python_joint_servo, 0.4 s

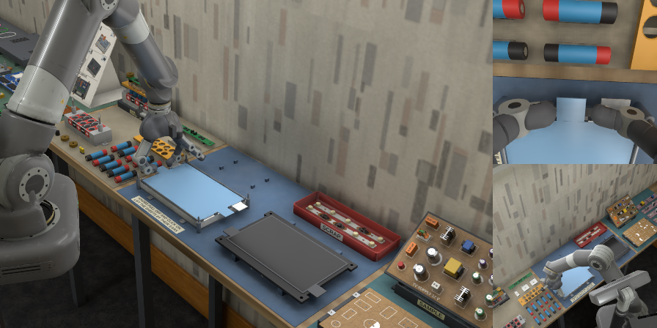R joints -40 31 12 111 -22 45 18, 389 387 31, 0 0 -100, 88 47 0, 33, tips 0 -30 158, 30 119 162, 0 26 160, -30 117 164. Torso joints 694. Base. Camera 222 -1080 899, 23 83 -50, 97 -25 3
arm.servo_j([-0.694, 0.545, 0.208, 1.931, -0.378, 0.791, 0.311])
arm.gripper.move(0.033)
arm.move_thumb(0.000, -0.030, 0.158)
arm.move_index(0.030, 0.119, 0.162)
arm.move_middle(0.000, 0.026, 0.160)
arm.move_ring(-0.030, 0.117, 0.164)
torso.move(0.694)
base.move(0.000, 0.000, 0.000)

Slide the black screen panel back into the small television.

arm.gripper.move(0.032)
arm.move_thumb(0.000, -0.029, 0.158)
arm.move_index(0.030, 0.124, 0.157)
arm.move_middle(0.000, 0.027, 0.160)
arm.move_ring(-0.030, 0.124, 0.157)
